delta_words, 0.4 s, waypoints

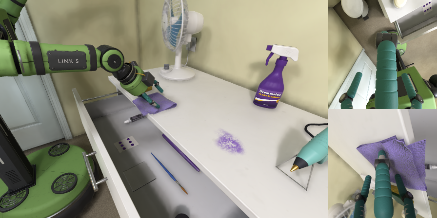R -27 281 535, 52 74 43, -57 67 -48, 64. L -350 -46 890, 0 100 0, 56 0 -83, 102. Camera 515, 1 52 85, 100 -3 0

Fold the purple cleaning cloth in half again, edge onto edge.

R left 36 up 19 near 27 tipaway 5 ccw 2 tipright 5 L right 1
